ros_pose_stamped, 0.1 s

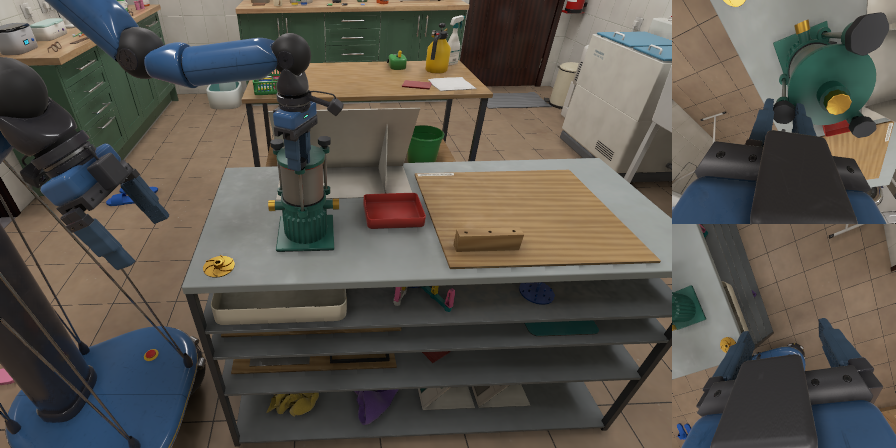R 448 -261 328, 43 -5 -90, -11 -99 0, 94. L 644 94 257, 0 0 -100, 47 88 0, 30. Base. Camera 729 -718 682, -1 80 -59, 100 0 -1
right_pose: {position: {x: 0.4482, y: -0.2608, z: 0.3276}, orientation: {x: 0.973, y: -0.056, z: 0.223, w: 0.011}}
right_gripper: {position: 0.0940}
left_pose: {position: {x: 0.6436, y: 0.0937, z: 0.2573}, orientation: {x: 0.240, y: 0.971, z: 0.000, w: 0.002}}
left_gripper: {position: 0.0297}
base: {forward: 0.0000, left: 0.0000, turn_left: 0.000}

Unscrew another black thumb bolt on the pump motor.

right_pose: {position: {x: 0.4481, y: -0.2604, z: 0.3277}, orientation: {x: 0.973, y: -0.056, z: 0.223, w: 0.012}}
left_pose: {position: {x: 0.6448, y: 0.0942, z: 0.2587}, orientation: {x: 0.238, y: 0.971, z: 0.000, w: 0.002}}
left_gripper: {position: 0.0447}
base: {forward: 0.0001, left: 0.0000, turn_left: 0.000}
